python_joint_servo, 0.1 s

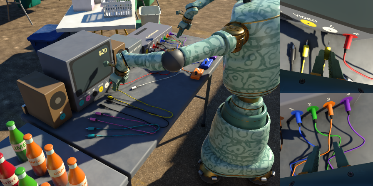R joints 117 46 -119 110 -129 71 -129, 568 -223 78, 38 0 -93, 1 -100 0, 32. L joints 103 68 -107 81 103 -59 33, 597 484 40, 38 -1 -93, 1 -100 2, 12. Torso joints 230. Base. Camera -148 1320 804, 47 -66 -59, -84 -55 -4
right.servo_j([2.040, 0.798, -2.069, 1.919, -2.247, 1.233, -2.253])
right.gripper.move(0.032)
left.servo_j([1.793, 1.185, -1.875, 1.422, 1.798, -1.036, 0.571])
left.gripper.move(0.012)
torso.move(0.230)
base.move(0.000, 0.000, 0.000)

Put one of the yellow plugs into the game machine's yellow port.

right.servo_j([2.039, 0.798, -2.069, 1.918, -2.246, 1.232, -2.254])
left.servo_j([1.860, 1.182, -1.862, 1.525, 1.780, -1.141, 0.720])
left.gripper.move(0.000)
